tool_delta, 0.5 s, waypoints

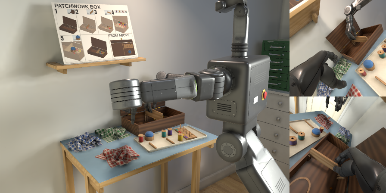R 35 507 1558, 1 100 -7, -80 -3 -60, 2, tips 16 39 125, 24 55 126, 6 55 125, -10 43 56, -22 42 51. L -75 432 1243, -6 94 33, 18 34 -92, 73, tips 15 -2 125, 24 -90 126, 6 -91 125, -10 -40 66, -21 -39 60. Base. Camera 604, 0 26 97, 100 2 0

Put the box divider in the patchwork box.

R499500508500500500498t504514495i499492497m500495498r500500500l500500500 L500500500500500500501t500500500i500500500m500500500r500500500l500500500
